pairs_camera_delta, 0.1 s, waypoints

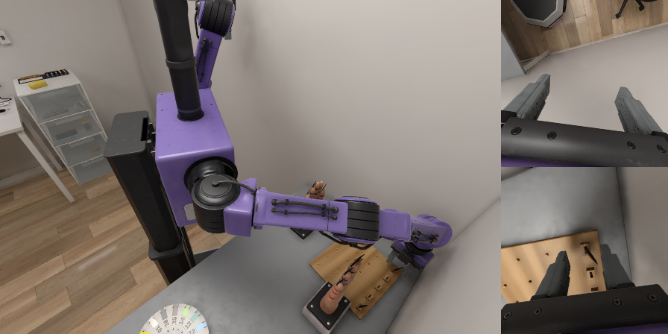R 504 335 789, -1 75 66, 57 55 -61, 45. L -105 -552 954, -1 75 66, -28 -64 72, 94. Base. Camera 816, 1 -75 -66

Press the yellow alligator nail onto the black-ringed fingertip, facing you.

R: position x=+0 y=+4 z=+4 rotation rx=+0.0 ry=-0.1 rz=-0.3 | L: position x=+0 y=+0 z=+0 | base forward=+0 left=+0 turn_left=+0.0
